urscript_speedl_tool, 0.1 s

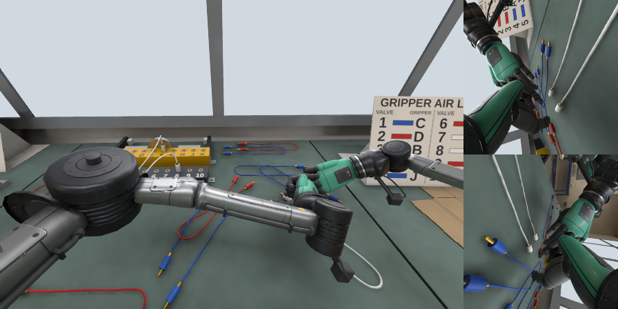R 224 369 363, -43 67 60, -81 0 -58, 17, tips 15 24 124, 15 69 125, 7 44 74, -10 40 66, -21 39 59. L 148 370 309, -44 67 60, -80 0 -60, 18, tips 15 -24 124, 15 -69 126, 6 -44 74, -10 -40 66, -21 -39 59. Base. Camera 425, 1 58 81, 100 -1 0

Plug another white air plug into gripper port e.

speedl(in_tool([0.022, -0.007, 0.031, -0.02, -0.04, -0.05]), a=5) # right
rq_move(210) # right
set_thumb([0.000, 0.000, 0.000]) # right
set_index([0.000, 0.000, 0.000]) # right
set_middle([0.000, 0.000, 0.000]) # right
set_ring([0.000, 0.000, 0.000]) # right
set_little([0.000, 0.000, 0.000]) # right
speedl(in_tool([0.067, 0.009, 0.063, 0.03, 0.00, 0.03]), a=5) # left
rq_move(209) # left
set_thumb([0.000, 0.000, 0.000]) # left
set_index([0.000, 0.000, 0.000]) # left
set_middle([0.000, 0.000, 0.000]) # left
set_ring([0.000, 0.000, 0.000]) # left
set_little([0.000, 0.000, 0.000]) # left
set_base([0.000, 0.000, 0.00])
